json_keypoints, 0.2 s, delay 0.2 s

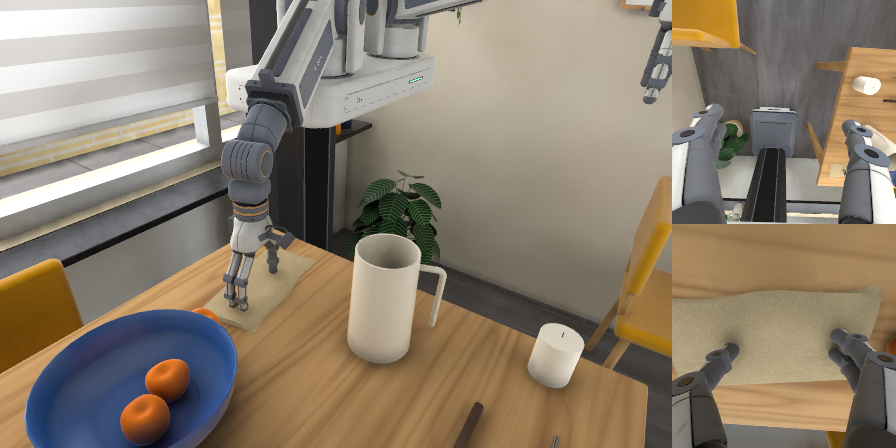R 168 -525 737, 1 -1 -100, 19 -98 1, 101, tips 0 -60 145, 12 59 147, -12 59 147. L 666 -79 1103, 0 0 -100, 0 -100 0, 126, tips 0 75 145, 12 -74 147, -12 -74 147. Camera 646 -978 1243, -48 72 -50, 82 57 3
{"right": {"points": [167.1, -523.7, 856.6, 156.5, -465.5, 735.8, 179.5, -584.5, 737.4], "thumb": [0.0, -59.6, 145.3], "index": [11.5, 58.7, 146.6], "middle": [-11.5, 58.8, 146.7]}, "left": {"points": [665.8, -79.5, 1223.4, 665.7, -152.5, 1103.3, 665.6, -6.4, 1103.5], "thumb": [0.0, 75.2, 145.4], "index": [11.5, -74.1, 146.5], "middle": [-11.5, -74.1, 146.5]}}

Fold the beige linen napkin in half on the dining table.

{"right": {"points": [120.1, -534.1, 852.7, 115.1, -474.9, 732.1, 127.0, -595.6, 733.3], "thumb": [0.0, -59.1, 145.1], "index": [11.5, 58.2, 146.0], "middle": [-11.5, 57.8, 146.7]}, "left": {"points": [665.5, -79.7, 1223.7, 665.5, -152.7, 1103.7, 665.4, -6.6, 1103.8]}}
